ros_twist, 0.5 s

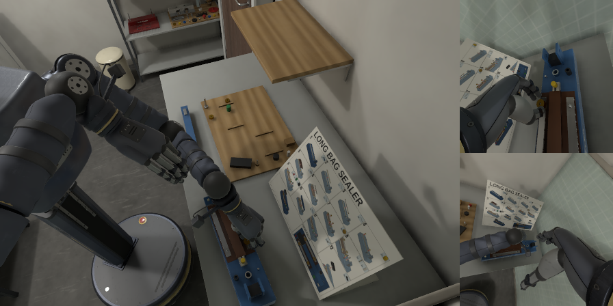R 440 29 439, 0 0 -100, 100 0 0, 96, tips 15 -12 123, 21 106 124, 4 106 125, -13 107 122, -28 104 102. L 626 29 100, 0 0 -100, -92 38 0, 21, tips 16 -31 123, 23 -66 125, 6 -66 125, -10 -40 65, -21 -39 59. Camera 728 -245 931, -24 55 -80, 95 30 -8

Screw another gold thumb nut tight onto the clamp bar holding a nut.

right_twist: {linear: {x: 0.000, y: 0.000, z: 0.000}, angular: {x: 0.00, y: 0.00, z: 0.00}}
right_gripper: {position: 0.096}
right_thumb: {thumb_x: 0.000, thumb_y: 0.000, thumb_z: 0.000}
right_index: {index_x: 0.000, index_y: 0.000, index_z: 0.000}
right_middle: {middle_x: 0.000, middle_y: 0.000, middle_z: 0.000}
right_ring: {ring_x: 0.000, ring_y: 0.000, ring_z: 0.000}
right_little: {little_x: 0.000, little_y: 0.000, little_z: 0.000}
left_twist: {linear: {x: 0.001, y: 0.000, z: -0.016}, angular: {x: 0.00, y: 0.00, z: 0.00}}
left_gripper: {position: 0.030}
left_thumb: {thumb_x: 0.000, thumb_y: 0.000, thumb_z: 0.000}
left_index: {index_x: 0.000, index_y: 0.000, index_z: 0.000}
left_middle: {middle_x: 0.000, middle_y: 0.000, middle_z: 0.000}
left_ring: {ring_x: 0.000, ring_y: 0.000, ring_z: 0.000}
left_little: {little_x: 0.000, little_y: 0.000, little_z: 0.000}
